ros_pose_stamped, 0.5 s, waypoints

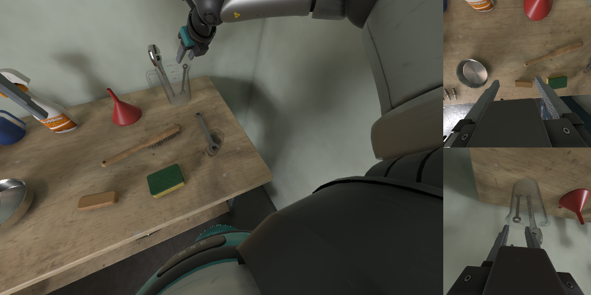R 611 -118 187, 68 22 -70, -25 97 7, 35. L 409 261 234, 0 0 -100, 0 -100 0, 80. Camera 75 -27 434, 51 -21 -83, -39 -92 0
right_pose: {position: {x: 0.6107, y: -0.1177, z: 0.1874}, orientation: {x: -0.104, y: 0.916, z: 0.079, w: 0.379}}
right_gripper: {position: 0.0346}
left_pose: {position: {x: 0.4094, y: 0.2607, z: 0.2343}, orientation: {x: 1.000, y: 0.000, z: 0.000, w: 0.000}}
left_gripper: {position: 0.0800}

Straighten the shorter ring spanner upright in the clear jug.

right_pose: {position: {x: 0.5990, y: -0.1177, z: 0.1836}, orientation: {x: -0.070, y: 0.922, z: 0.066, w: 0.375}}
left_pose: {position: {x: 0.4095, y: 0.2607, z: 0.2344}, orientation: {x: 1.000, y: 0.000, z: 0.000, w: 0.000}}
